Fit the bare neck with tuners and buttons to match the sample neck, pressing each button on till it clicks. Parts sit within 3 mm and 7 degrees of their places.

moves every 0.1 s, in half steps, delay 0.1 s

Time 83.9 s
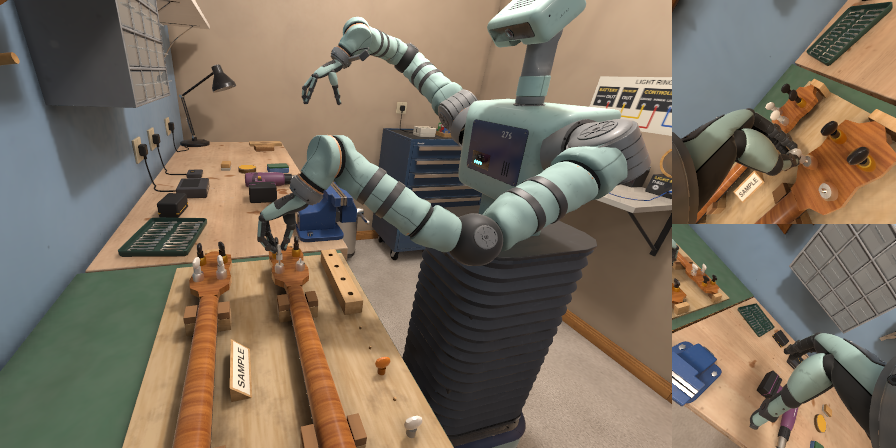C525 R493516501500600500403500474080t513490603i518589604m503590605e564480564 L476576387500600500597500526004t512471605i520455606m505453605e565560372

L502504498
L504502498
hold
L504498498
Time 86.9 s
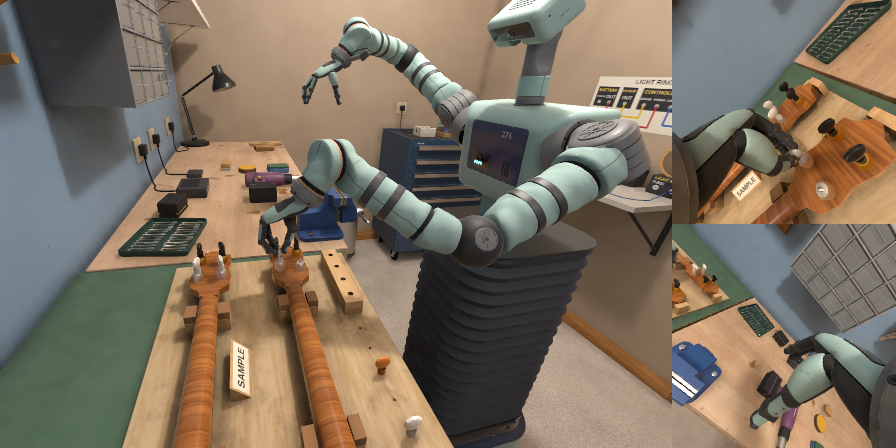C525 R493516501500600500403500474080t513490603i518589604m503590605e564480564 L477577388500600500597500526004t511470604i521456606m506453605e565561372

hold
L502498498500494500500
L502502498500486500500
L504502500500482502500
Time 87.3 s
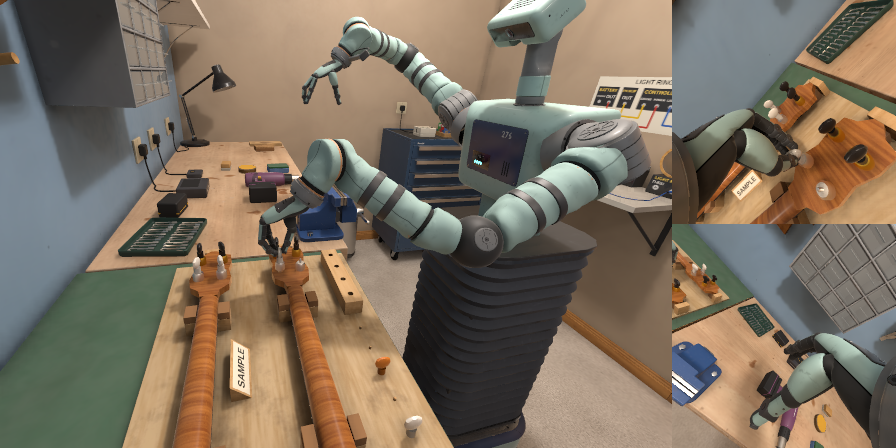C525 R493516501500600500403500474080t513490603i518589604m503590605e564480564 L477577387500600500596500528004t511470604i520456606m505453606e565561372

L504502500500482502500
L502502498500486500500
L502502498500492500500
L504502498
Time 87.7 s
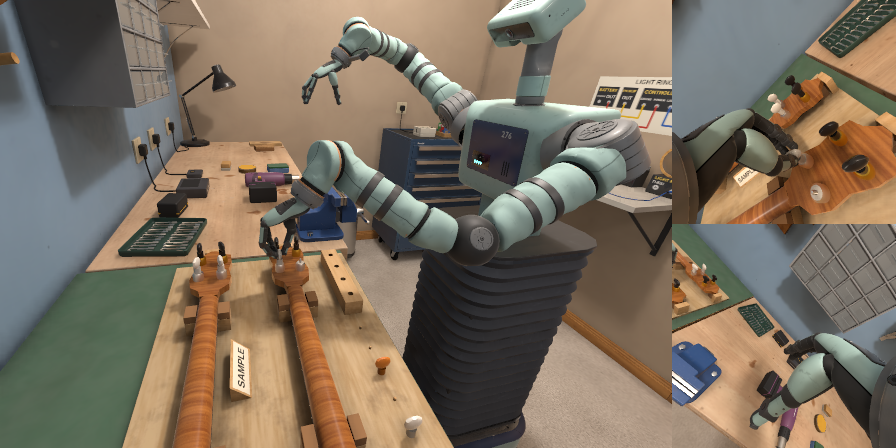C525 R493516501500600500403500474080t513490603i518589604m503590605e564480564 L477579387500600500592500539004t511470604i520456606m505453606e565561375

hold
Lt501488496
L502498498
Lt501490497i498505498m500505498
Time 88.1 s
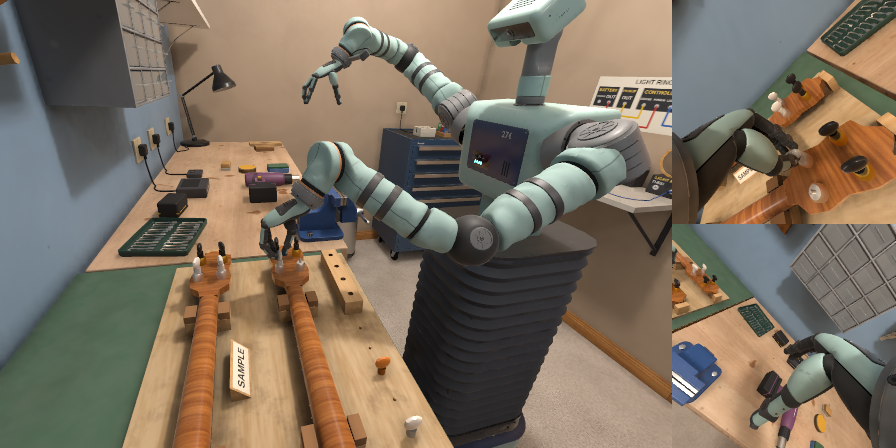C525 R493516501500600500403500474080t513490603i518589604m503590605e564480564 L477579387500600500591500541004t511471604i520456606m505453606e565562375

Lt501496499i499502499m500502499
Lt501500500i500499500m500499500
Lt500501500
Lt500501500i500498500m500498500
Lt500502500i500498500m500498500
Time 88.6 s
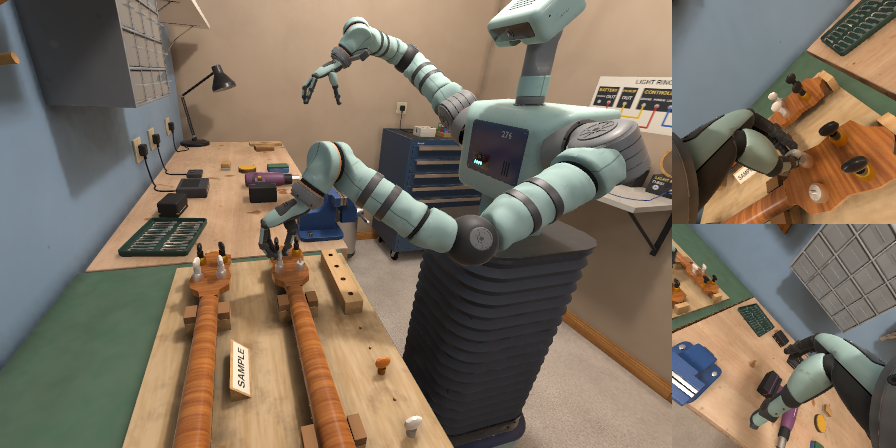C525 R493516501500600500403500474080t513490603i518589604m503590605e564480564 L477579387500600500591500540007t511473604i520454606m505451606e565562375

Lt500504500i500495500m500495500
Lt501510500i500487500m500490500
hold
Lt501505500
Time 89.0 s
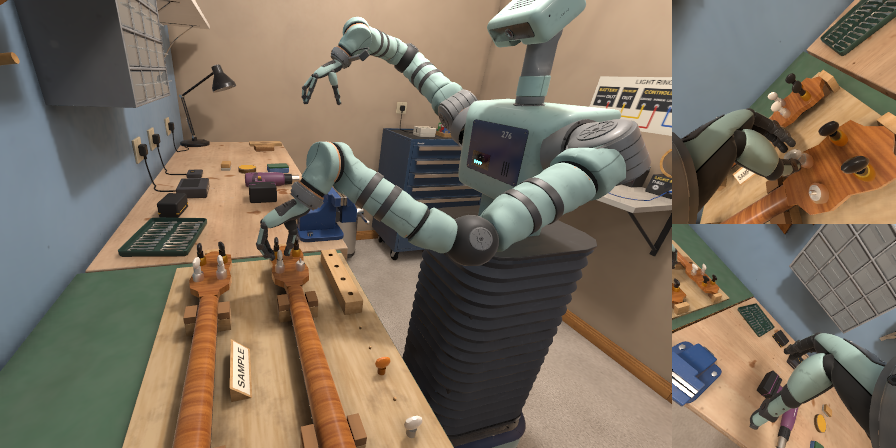C525 R493516501500600500403500474080t513490603i518589604m503590605e564480564 L477579387500600500591500540022t511479605i520446606m505444606e565562375

Lt501501500
Lt501499500
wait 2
L502478498t500498500i500503500m500501500
L504458496t501494499i499505499m500503499e490480497
